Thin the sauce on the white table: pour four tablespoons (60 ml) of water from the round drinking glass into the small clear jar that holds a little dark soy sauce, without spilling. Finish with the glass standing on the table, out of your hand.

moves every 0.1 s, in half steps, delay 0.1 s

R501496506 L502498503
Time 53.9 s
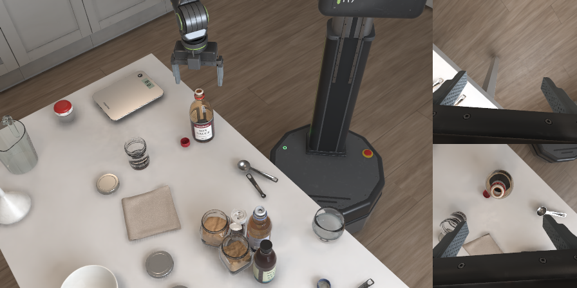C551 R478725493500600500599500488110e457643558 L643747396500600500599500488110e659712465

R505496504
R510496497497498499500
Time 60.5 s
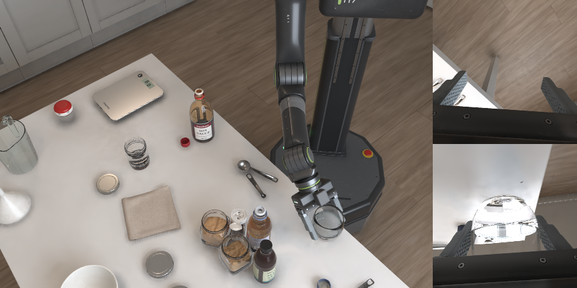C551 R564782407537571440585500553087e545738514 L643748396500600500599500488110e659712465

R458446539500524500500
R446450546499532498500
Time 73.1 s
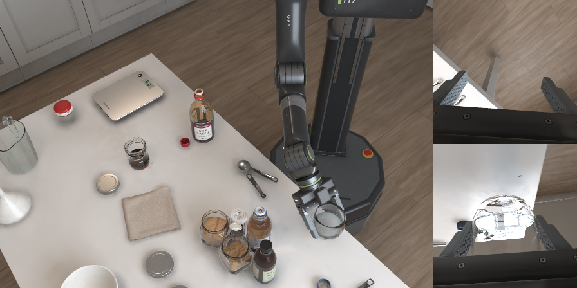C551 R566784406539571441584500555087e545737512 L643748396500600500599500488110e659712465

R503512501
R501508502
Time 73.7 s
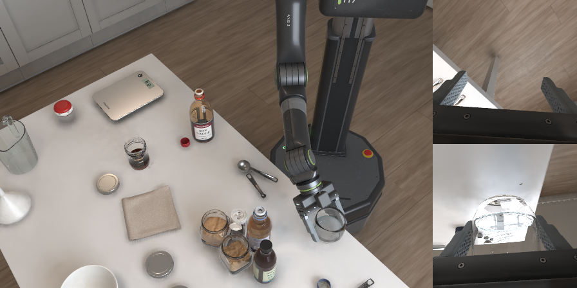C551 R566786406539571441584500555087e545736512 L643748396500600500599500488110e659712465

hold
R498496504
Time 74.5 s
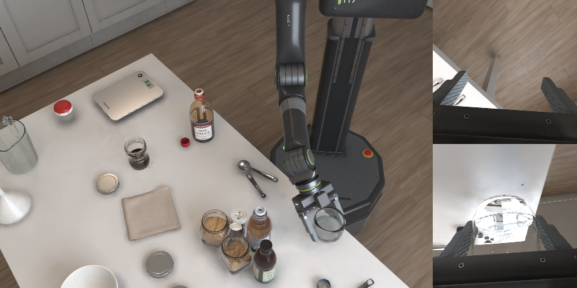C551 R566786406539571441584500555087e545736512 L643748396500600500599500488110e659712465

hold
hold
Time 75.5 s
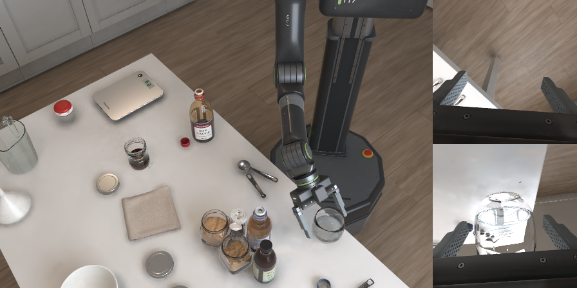C551 R563781410539571441584500555110e544739517 L643748396500600500599500488110e659712465

R474444543
R474440543
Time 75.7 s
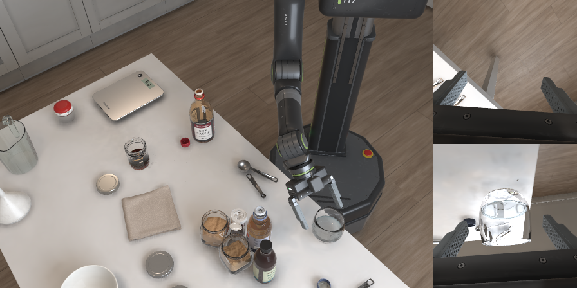C551 R560775415538571441584500554110e542740521 L643747396500600500599500488110e659712465

R475442540
R477446536
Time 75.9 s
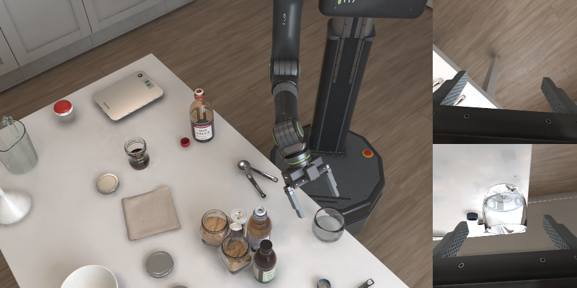C551 R557768419538571441584500554110e540741525 L643747396500600500599500488110e659712465

R482452532
R485466522
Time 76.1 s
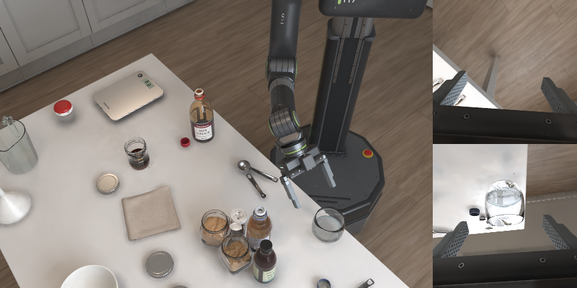C551 R555763423538571441584500554110e538742527 L643747396500600500599500488110e659712465

R492478514
hold
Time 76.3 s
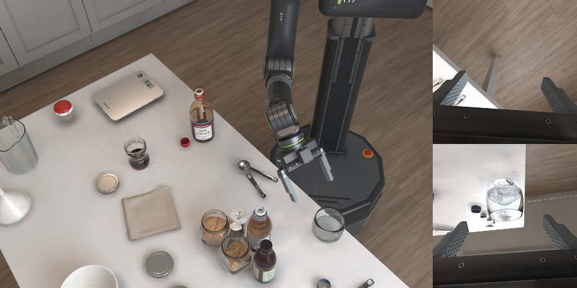C551 R554761424539571441584500555110e537742528 L643747396500600500599500488110e659712465

hold
hold
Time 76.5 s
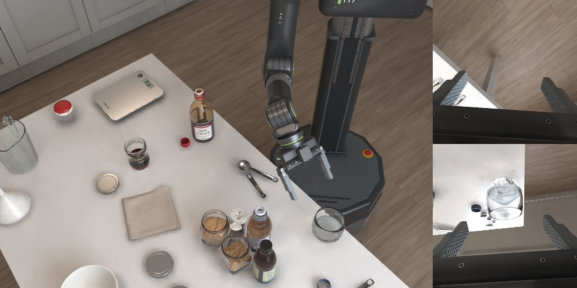C551 R554760424539571441584500555110e537742528 L643748396500600500599500488110e659712465

hold
hold
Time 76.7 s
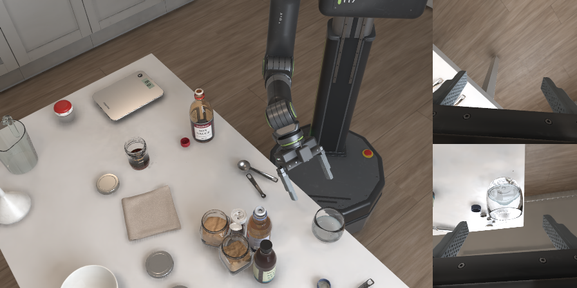C551 R554760424539571441584500555110e537742528 L643747396500600500599500488110e659712465

hold
hold
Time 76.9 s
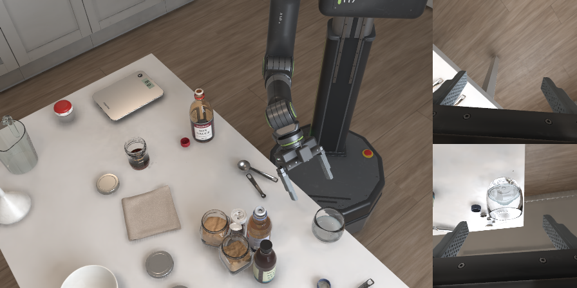C551 R554760424539571441584500555110e537742528 L643747396500600500599500488110e659712465

hold
hold
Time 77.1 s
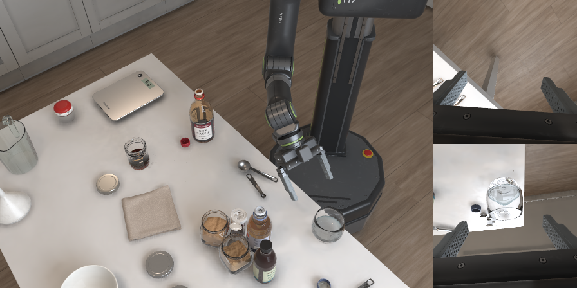C551 R554761424539571441584500555110e537742528 L643747396500600500599500488110e659712465

hold
hold
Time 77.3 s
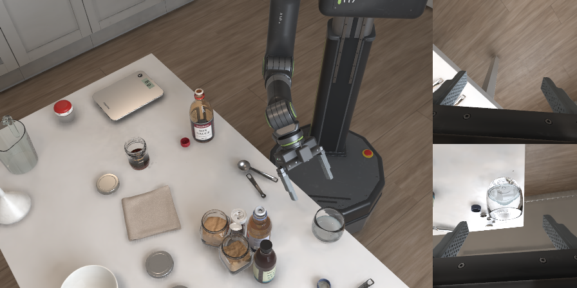C551 R554761424539571441584500555110e537742528 L643748396500600500599500488110e659712465

hold
hold
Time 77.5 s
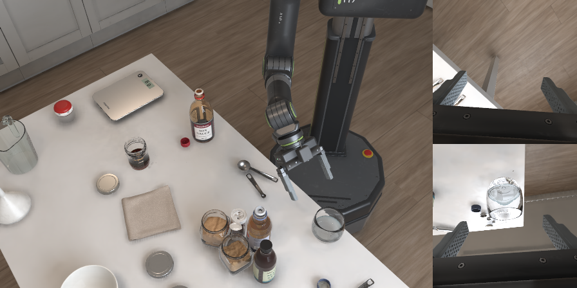C551 R554761424539571441584500555110e537742528 L643748396500600500599500488110e659712465

hold
hold
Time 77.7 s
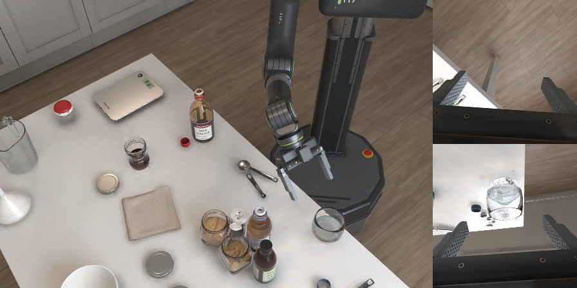C551 R554761424539571441584500555110e537742528 L643748396500600500599500488110e659712465

hold
hold
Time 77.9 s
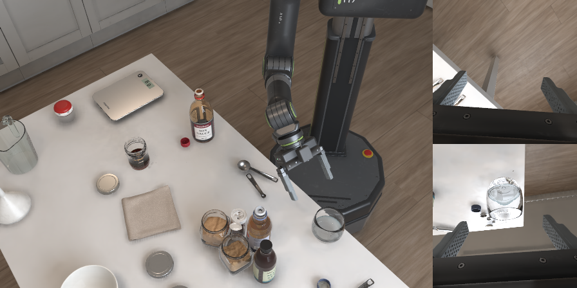C551 R554761424539571441584500555110e537742528 L643748396500600500599500488110e659712465

done
